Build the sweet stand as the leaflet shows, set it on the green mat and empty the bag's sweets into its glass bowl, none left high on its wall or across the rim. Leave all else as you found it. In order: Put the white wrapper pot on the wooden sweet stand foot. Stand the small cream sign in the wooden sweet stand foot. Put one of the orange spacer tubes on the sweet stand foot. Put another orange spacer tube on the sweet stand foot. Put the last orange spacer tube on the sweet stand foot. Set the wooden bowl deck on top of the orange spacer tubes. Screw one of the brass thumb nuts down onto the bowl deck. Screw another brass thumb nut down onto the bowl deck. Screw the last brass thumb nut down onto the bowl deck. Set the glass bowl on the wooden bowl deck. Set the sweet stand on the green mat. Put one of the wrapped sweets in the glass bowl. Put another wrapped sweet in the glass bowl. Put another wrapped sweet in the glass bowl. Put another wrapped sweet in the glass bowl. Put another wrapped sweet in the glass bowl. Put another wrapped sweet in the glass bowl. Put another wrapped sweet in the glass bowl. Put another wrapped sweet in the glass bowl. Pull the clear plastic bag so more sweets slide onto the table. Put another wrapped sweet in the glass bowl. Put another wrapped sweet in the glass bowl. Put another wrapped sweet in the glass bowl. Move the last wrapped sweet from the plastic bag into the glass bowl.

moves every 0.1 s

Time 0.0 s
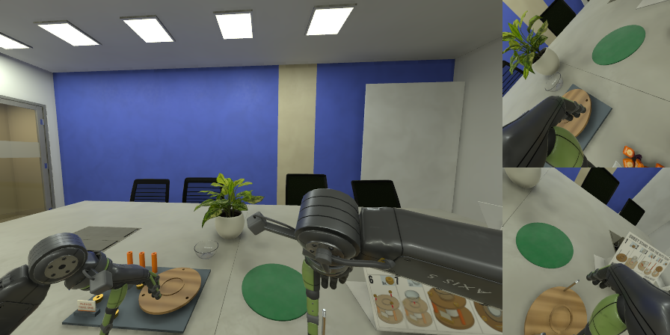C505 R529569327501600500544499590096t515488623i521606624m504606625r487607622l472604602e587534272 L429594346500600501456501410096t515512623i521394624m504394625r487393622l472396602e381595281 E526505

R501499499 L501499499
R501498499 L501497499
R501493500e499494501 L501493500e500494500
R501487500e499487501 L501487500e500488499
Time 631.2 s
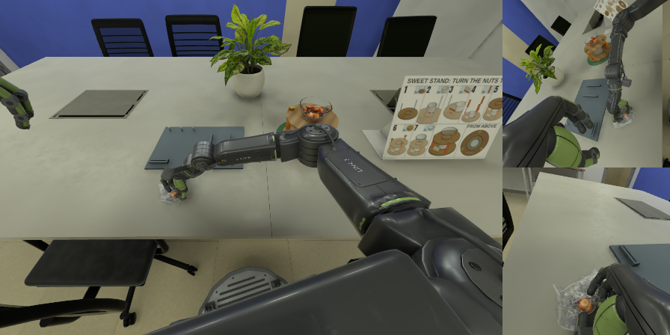C550 R432629326478591465416500554015t517525606i517568607m506543574r490540566l478539560e539574329 L396544308500600500430500429029t515475625i524432625m507431625r490460566l479461559e369534231 E484550

R501505499
R501504499
R501498499i499501501
R501498499
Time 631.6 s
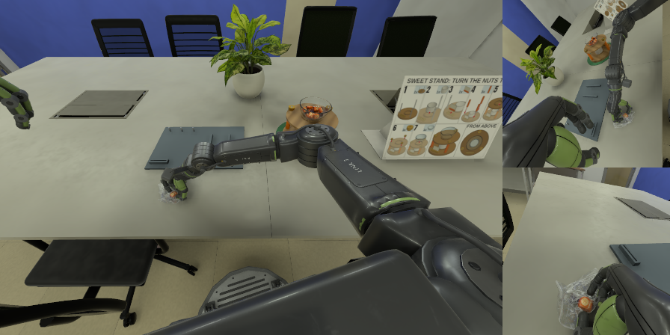C550 R432629326478591465416500554016t517525606i517568607m506543574r490540566l478539560e539574329 L396544309500600500430500429029t515475625i524432625m507431625r490460566l479461559e369534231 E484550

Ri499501501
hold
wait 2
R502500499t500505500i500495500
R502500498
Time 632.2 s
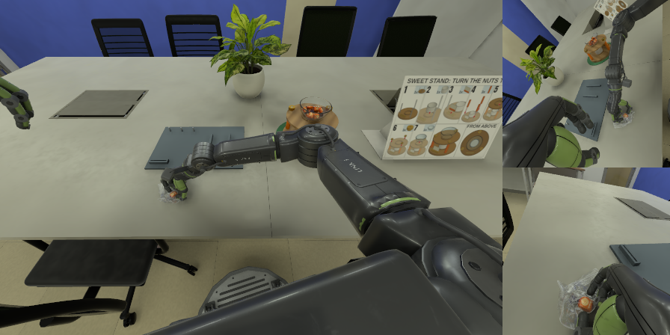C550 R432629326478591465416500554015t517526606i517568608m506543574r490540566l478539560e539574329 L396544309500600500430500429029t515475625i524432625m507431625r490460566l479461559e369534231 E484550

Ri501495500
Ri500495500
Ri500495500
Rt500502500i500495500
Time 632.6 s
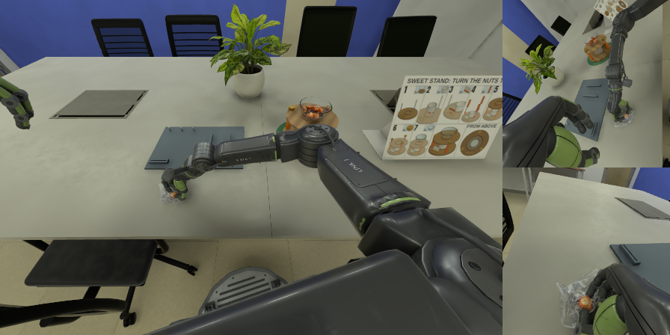C550 R432629326478591465416500554009t517530607i518563608m506543574r490540566l478539560e540574329 L396544309500600500430500429029t515475625i524432625m507431625r490460566l479461559e369534231 E484550

Rt501503500i501495500
Rt500505500i500499500
Rt500502499i500498499
Rt501505497i501495497m500500498r500500497l501500498
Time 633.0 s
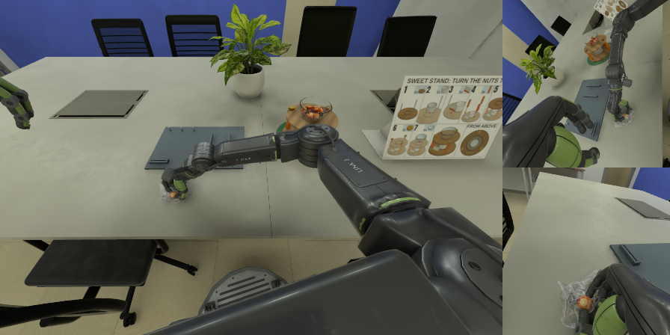C550 R432629326478591465416500554008t517530607i518562608m506543574r490540566l478539560e540574329 L396544309500600500430500429029t515475625i524432625m507431625r490460566l479461559e369534231 E484550

Rm500500497l501500497
Ri501495498m500500497r500500497
R501498499t500504498m500500497r500500497l500500497
Rm500500497r500500497
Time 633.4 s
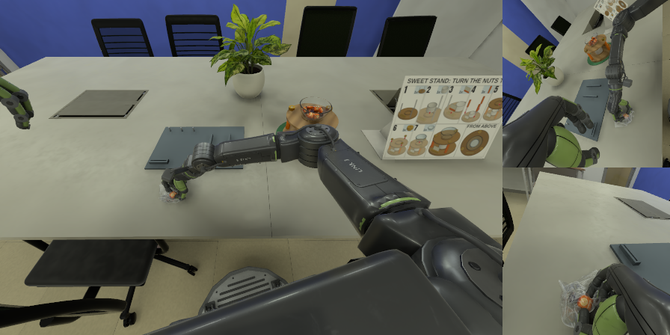C550 R432629326478591465416500554007t518530607i518561607m506543571r490540563l479539557e540574329 L396544309500600500430500429029t515475625i524432625m507431625r490460566l479461559e369534231 E484550

Rm500500497r500500497l500500498
Rm500500497r500500497l500501498
Rm500500497r500501498l500501498
hold
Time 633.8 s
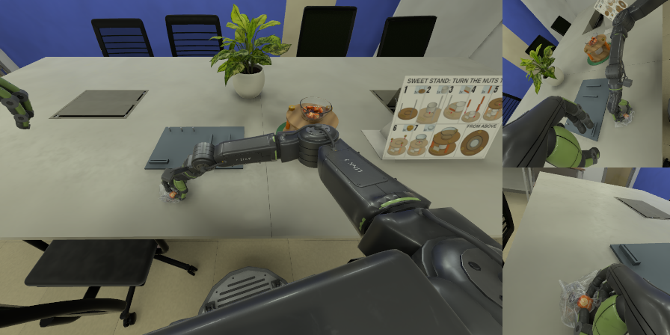C550 R432629326478591465416501554007t518531607i518561608m506543567r491540559l479540554e540574329 L396544308500600500430500429029t515475625i524432625m507431625r490460566l479461559e369534231 E484550

Rt500504498m500501498r499501499l500501498
Rr499501499
Rm500501499
Rr500501499
Rm500500499r500501499
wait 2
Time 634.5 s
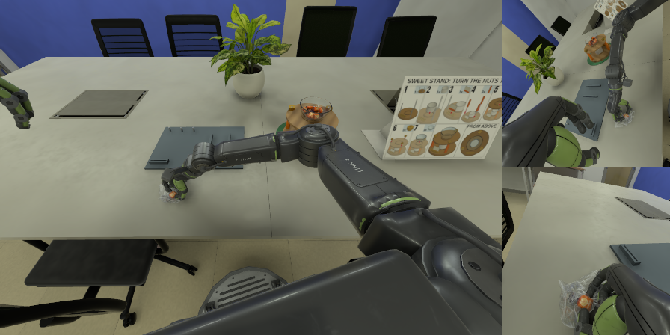C550 R432629326478591465416500554008t518531607i518561608m506544564r490542557l478541552e540574329 L396544308500600500430500429029t515475625i524432625m507431625r490460566l479461559e369534231 E484550

R508497500501501501500
R519493502501502501500
R532493504500503500500
R541496504500504500500m500500501
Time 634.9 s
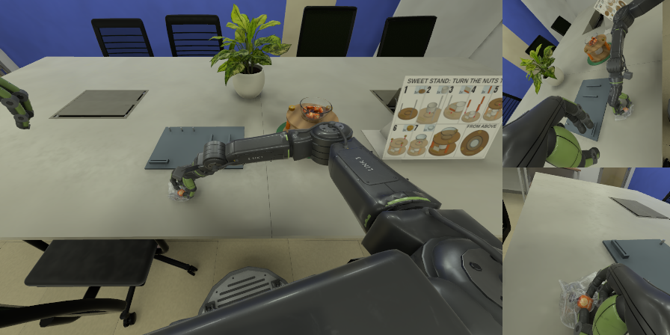C550 R442627327477591467418500557007t518531607i518561608m506544564r490542557l478541552e547573330 L396544308500600500430500429029t515475625i524432625m507431625r490460566l479461559e369534231 E484550

R545500504500505500500
R546501504500505500500
R546500504499505500500
R546500504499505500500r500500501
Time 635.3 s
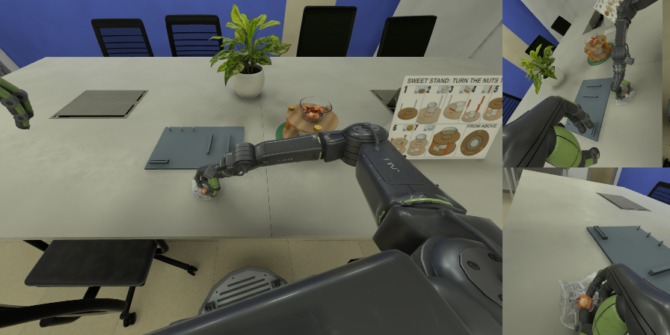C550 R461628329474591469423499563008t518531607i518561608m506544565r490542557l478541552e567573328 L396544308500600500430500429029t515475625i524432625m507431625r490460566l479461559e369534231 E484550

R546500505500505499500
R546500505500506499500l501500501
R546500504500506500500
R545500504500505500500
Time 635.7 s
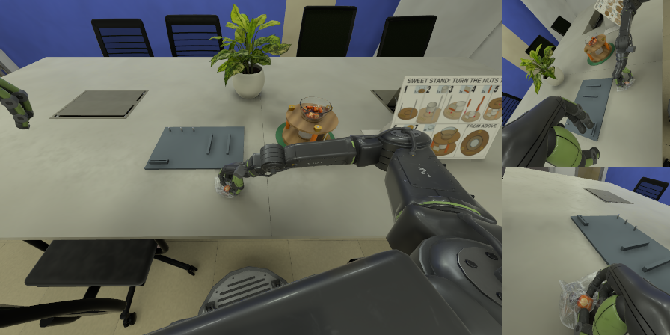C550 R480628332471591471428499570008t518531607i518561608m506544565r490542558l479541553e585572322 L396544308500600500430500429029t515475625i524432625m507431625r490460566l479461559e369534231 E484550

R545500504500505500500
R545501504499505500500
R542501504499504500500
R536500504500503500500
